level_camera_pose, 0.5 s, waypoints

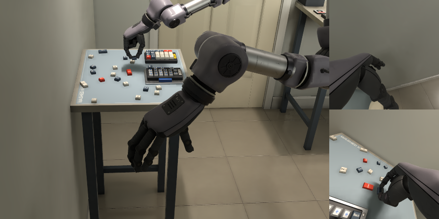R -99 634 1480, 1 100 1, -100 1 7, 4, tips 15 32 124, 21 58 125, 5 45 63, -12 43 56, -28 40 51. L 12 486 651, 0 100 0, 94 0 35, 96, tips 15 12 123, 26 -105 124, 5 -106 125, -16 -106 122, -40 -102 103. Base. Camera 700, 2 51 86, 100 -4 0
R475659620501600501400501507004t500500500i500500500m500500500r500500500l500500500 L503621413500600500594500535096t500500500i500500500m500500500r500500500l500500500 B500500500

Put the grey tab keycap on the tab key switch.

R486659609500600501431501428000t502510497i499491496m500499500r500499500
